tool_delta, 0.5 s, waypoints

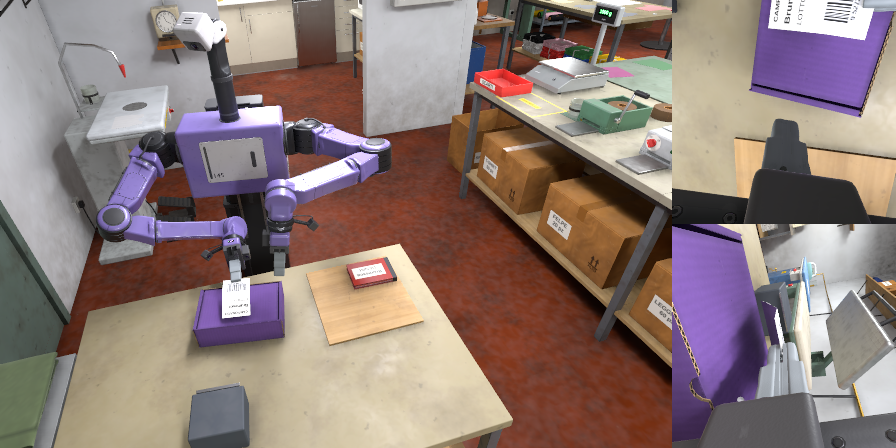R -323 837 890, 22 13 -97, 2 -99 -13, 0. L -189 781 858, -11 96 -27, -10 26 96, 0. Base. Camera 962, -3 59 81, 100 4 0

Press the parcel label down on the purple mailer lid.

R499475500500500500499 L590468565500488499500 B500500500
